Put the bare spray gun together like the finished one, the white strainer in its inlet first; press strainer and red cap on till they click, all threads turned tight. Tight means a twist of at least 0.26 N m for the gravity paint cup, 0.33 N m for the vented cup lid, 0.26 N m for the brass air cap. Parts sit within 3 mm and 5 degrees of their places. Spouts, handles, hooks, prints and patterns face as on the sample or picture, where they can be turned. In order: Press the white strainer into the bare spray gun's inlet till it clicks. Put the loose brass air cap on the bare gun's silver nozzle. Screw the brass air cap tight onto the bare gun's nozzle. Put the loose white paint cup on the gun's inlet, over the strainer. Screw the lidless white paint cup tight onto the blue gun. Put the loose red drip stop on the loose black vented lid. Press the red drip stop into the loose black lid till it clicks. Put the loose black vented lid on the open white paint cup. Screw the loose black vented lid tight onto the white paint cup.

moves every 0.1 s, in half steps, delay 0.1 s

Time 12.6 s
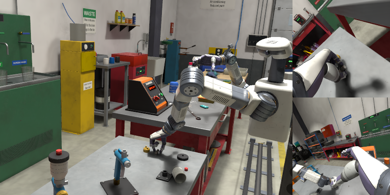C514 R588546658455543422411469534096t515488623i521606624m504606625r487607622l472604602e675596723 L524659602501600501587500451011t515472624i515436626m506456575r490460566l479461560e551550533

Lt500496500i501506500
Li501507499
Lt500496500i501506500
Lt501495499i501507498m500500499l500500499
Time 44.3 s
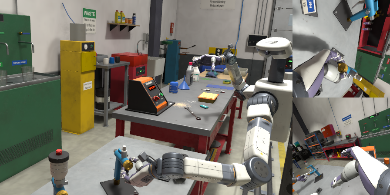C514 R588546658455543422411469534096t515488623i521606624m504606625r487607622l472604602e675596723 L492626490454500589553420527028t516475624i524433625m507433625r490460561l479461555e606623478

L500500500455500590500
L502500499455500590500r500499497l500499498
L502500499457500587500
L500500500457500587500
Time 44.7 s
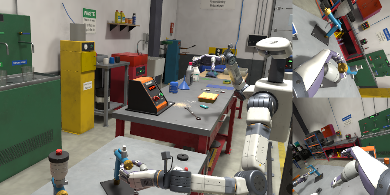C514 R587546658455543422411469534096t515488623i521606624m504606625r487607622l472604602e675596723 L492626490454501589588487545028t516475624i524432625m507432625r490459558l479460553e606642497

L500500500460500580500r499499499l500499499
L500500500466500569500t501481495m499510497
L500500500475500552500t500491498i499505499m500505499
L500500500483500534500t499500500i500499500m500499500r501501500l500501501
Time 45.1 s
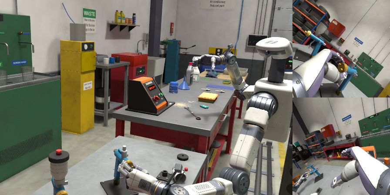C514 R588546658455543422411469534096t515488623i521606624m504606625r487607622l472604602e675596723 L492626490454501589581540542028t516475624i524433625m506433625r490459557l478459552e597644506

L502500499490502519500t500502500i500498500m500497500
L500498500t499504500i500496500m500496500
L500498500503502497500t499508500i500493500m500492500r500501502l501500502
L499498503506500489500i500493500r499499505l500500503
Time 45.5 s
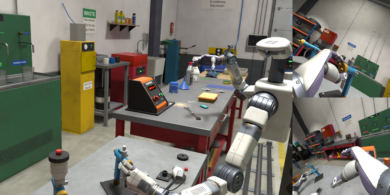C514 R588546658455543422411469534096t515488623i521606624m504606625r487607622l472604602e675596723 L492626489454500589574555539035t516478624i524429625m506429626r491460557l478460552e593643507

L499500503514500475500t499504500i500496500r499500505
L501500502523502459500r500501504
L500500500533502440500r500501503l500500502
L500498500540500425500
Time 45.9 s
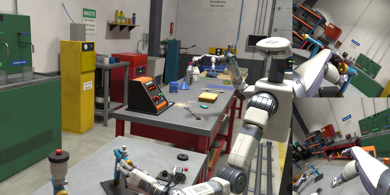C514 R588546658455543422411469534096t515488623i521606624m504606625r487607622l472604602e675596723 L492626490454500589584533543046t515484624i524423625m506423626r490460563l478460555e600645504

L500498500545500416500r500500502e563468418
L502498499547500416500r500500502l501500502
L500498500548500413500
L497498499547500411500r500499501
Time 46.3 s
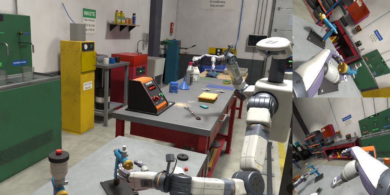C514 R588546658455543422411469534096t515488623i521606624m504606625r487607622l472604602e675596723 L492626490455500589584468543046t515484624i524423625m506423626r490461565l478460558e610635486

L497500499546500409500l500500501
L499500498548500409500l500501501
L500500500548500409500
L498500501548500409500
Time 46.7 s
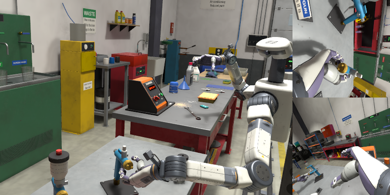C514 R588546658455543422411469534096t515488623i521606624m504606625r487607622l472604602e675596723 L492626490454500589551418526046t515484624i524423625m506423626r490460566l479460559e605622477

L498498501544500414500t500489500i500511500m500511500
L500500500537500428500t500495500i500502500m500503499
L501498497527500447500i500503500m500503500
L501498497517500466500i500503500m500503500
